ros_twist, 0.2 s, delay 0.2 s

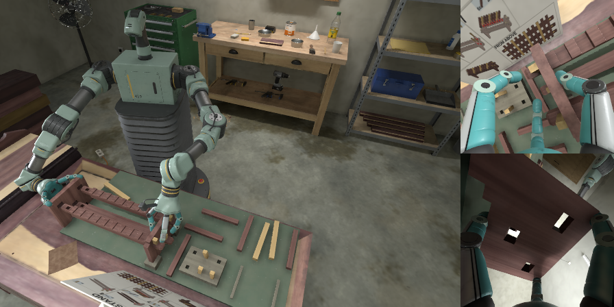R 602 -200 122, 28 96 1, -1 -1 100, 142, tips 0 -82 145, 76 43 143, -76 43 142. L 745 235 158, 47 -15 -87, -29 -96 1, 62, tips 0 41 147, 33 -19 147, -33 -19 147. Base. Camera 1205 489 969, -74 -4 -67, -8 100 3

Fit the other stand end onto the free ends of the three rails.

right_twist: {linear: {x: 0.000, y: 0.004, z: 0.002}, angular: {x: 0.00, y: 0.00, z: 0.00}}
right_gripper: {position: 0.141}
right_thumb: {thumb_x: 0.000, thumb_y: 0.000, thumb_z: 0.000}
right_index: {index_x: 0.000, index_y: 0.000, index_z: 0.000}
right_middle: {middle_x: 0.000, middle_y: 0.000, middle_z: 0.000}
left_twist: {linear: {x: 0.000, y: 0.000, z: 0.000}, angular: {x: 0.00, y: 0.00, z: 0.00}}
left_gripper: {position: 0.046}
left_thumb: {thumb_x: 0.000, thumb_y: -0.006, thumb_z: -0.005}
left_index: {index_x: 0.000, index_y: 0.000, index_z: 0.000}
left_middle: {middle_x: 0.000, middle_y: 0.000, middle_z: 0.000}
cmd_vel: {linear: {x: 0.000, y: 0.000}, angular: {z: 0.00}}
